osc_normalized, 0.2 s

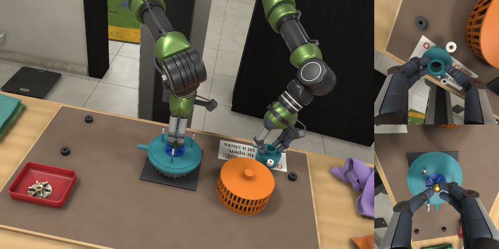R 488 -36 118, 10 -1 -99, 97 -21 10, 8, tips 0 -13 145, 12 12 147, -12 12 146. L 477 235 72, -1 5 -100, 26 -96 -5, 26, tips 0 23 145, 12 -21 146, -12 -21 146. Base. Camera 1149 -153 740, -74 16 -65, 10 99 12

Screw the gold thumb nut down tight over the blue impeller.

[0.000, -0.010, 0.000, -0.009, 0.005, 0.654, 0.86, 0.000, 0.000, 0.000, 0.000, 0.000, 0.000, 0.000, 0.000, 0.000, 0.000, 0.000, 0.000, 0.000, 0.000, 0.000, 0.82, 0.000, 0.000, 0.000, 0.000, 0.000, 0.000, 0.000, 0.000, 0.000, 0.000, 0.000, 0.000]
